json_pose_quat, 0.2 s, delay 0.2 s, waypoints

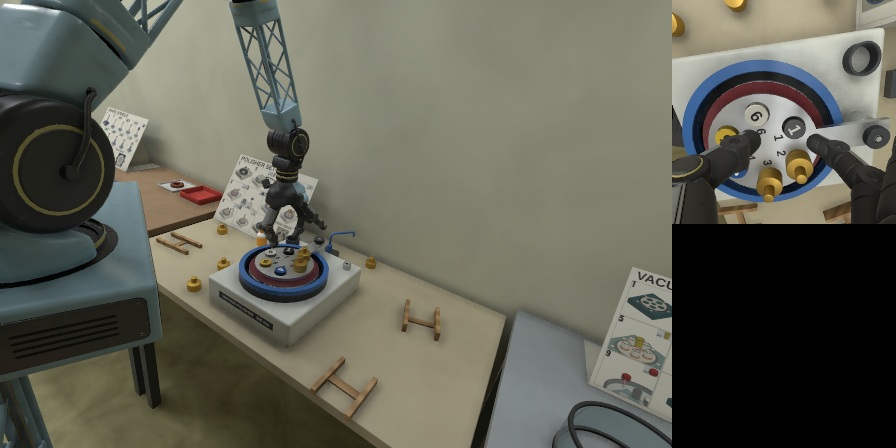R 529 331 182, 4 0 -100, 97 25 4, 51, tips 0 -38 176, 30 122 159, 0 36 178, -30 124 157. Base. Camera 162 -456 630, 52 75 -41, 85 -51 13
{"arm": {"position": [0.529, 0.331, 0.182], "rotation": [0.015, 0.612, 0.790, 0.014], "gripper": 0.051, "thumb": [0.000, -0.038, 0.176], "index": [0.030, 0.122, 0.159], "middle": [0.000, 0.036, 0.178], "ring": [-0.030, 0.124, 0.157]}, "base": [0.000, 0.000, 0.000]}

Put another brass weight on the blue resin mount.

{"arm": {"position": [0.466, 0.408, 0.159], "rotation": [0.014, 0.505, 0.863, 0.014], "thumb": [0.000, -0.039, 0.176], "index": [0.030, 0.126, 0.156]}, "base": [0.000, 0.000, 0.001]}
